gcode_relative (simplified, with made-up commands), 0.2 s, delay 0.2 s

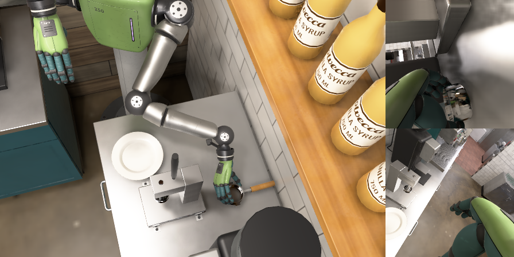R 462 0 547, 0 0 -100, 89 46 0, 96, tips 15 -12 123, 21 106 124, 4 106 125, -13 107 122, -28 104 102. L 554 559 30, 34 70 -63, -89 45 3, 65, tips 16 -10 125, 21 -90 126, 4 -90 126, -12 -85 122, -28 -87 109. Camera 994 404 1443, -42 -3 -91, -21 98 7

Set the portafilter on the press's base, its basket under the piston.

T2 G91 G1 X0.0 Y-1.1 Z3.5 A0.2 B-0.2 C-0.3 S50.0
